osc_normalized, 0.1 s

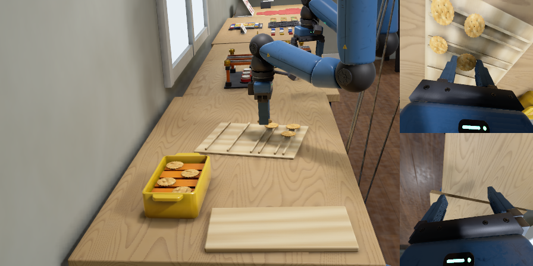R 332 -346 160, 11 -6 -99, 72 70 4, 94. L 353 91 68, 0 0 -100, -24 97 0, 44. Base. Camera -137 1526 568, 42 -84 -33, -90 -42 -7

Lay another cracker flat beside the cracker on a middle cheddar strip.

[0.000, 0.000, 0.000, 0.000, 0.000, 0.000, -1.00, 0.034, 0.127, 0.039, 0.000, 0.000, 0.000, 0.08, 0.000, 0.000, 0.000]
